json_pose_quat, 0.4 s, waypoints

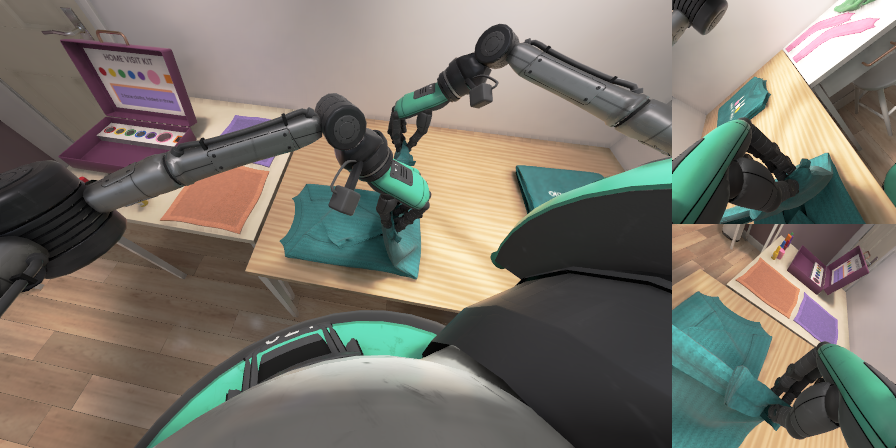R 442 -327 220, -2 -2 -100, 57 82 -3, 4, tips 15 33 125, 23 52 126, 4 51 127, -12 48 122, -27 49 110. L 252 -210 218, -2 -5 -100, 47 88 -5, 3, tips 15 -34 125, 20 -52 126, 5 -51 126, -13 -48 122, -28 -49 109. Base. Head -20 56. Camera 86 -25 573, 49 -19 -85, -34 -94 2
{"right": {"position": [0.442, -0.327, 0.220], "rotation": [0.009, -0.298, -0.954, 0.014], "gripper": 0.004, "thumb": [0.015, 0.033, 0.125], "index": [0.023, 0.052, 0.126], "middle": [0.004, 0.051, 0.127], "ring": [-0.012, 0.048, 0.122], "little": [-0.027, 0.049, 0.110]}, "left": {"position": [0.252, -0.210, 0.218], "rotation": [0.003, -0.242, -0.970, 0.027], "gripper": 0.003, "thumb": [0.015, -0.034, 0.125], "index": [0.020, -0.052, 0.126], "middle": [0.005, -0.051, 0.126], "ring": [-0.013, -0.048, 0.122], "little": [-0.028, -0.049, 0.109]}, "base": [0.000, 0.000, 0.000], "head": [-0.349, 0.978]}

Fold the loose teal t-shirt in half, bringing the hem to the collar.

{"right": {"position": [0.465, -0.293, 0.180], "rotation": [0.011, -0.298, -0.954, 0.030], "gripper": 0.000, "thumb": [0.018, 0.058, 0.115], "index": [0.020, 0.039, 0.120], "middle": [0.005, 0.042, 0.122], "little": [-0.027, 0.050, 0.110]}, "left": {"position": [0.275, -0.176, 0.178], "rotation": [-0.005, -0.239, -0.971, 0.010], "gripper": 0.000, "thumb": [0.017, -0.060, 0.116], "index": [0.020, -0.038, 0.120], "middle": [0.005, -0.044, 0.122], "ring": [-0.012, -0.047, 0.122]}}
